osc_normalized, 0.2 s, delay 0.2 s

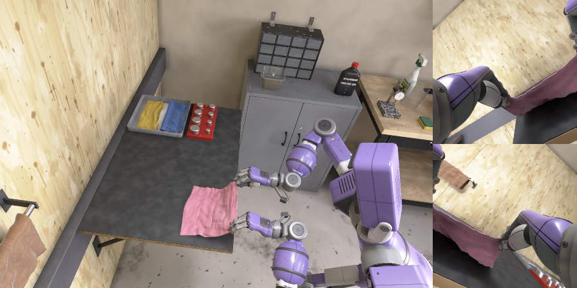R 561 -223 1002, 79 1 -62, 62 0 79, 0, tips 15 39 126, 21 51 126, 4 48 127, -13 47 121. L 560 -25 1001, 79 0 -62, -62 0 -79, 0, tips 12 -39 126, 20 -51 126, 3 -50 126, -13 -47 121. Base. Camera 648 592 1980, 2 -73 -69, -99 -11 9

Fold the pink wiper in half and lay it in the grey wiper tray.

[0.053, -0.004, 0.097, -0.006, 0.075, -0.007, 1.00, 0.000, 0.000, 0.000, 0.000, 0.000, 0.000, 0.000, 0.000, 0.000, 0.000, 0.000, 0.000, 0.063, -0.003, 0.097, 0.009, 0.077, 0.000, 1.00, 0.000, 0.000, 0.000, 0.000, 0.000, 0.000, 0.000, 0.000, 0.000, 0.000, 0.000, 0.000, 0.000, 0.000, 0.000]
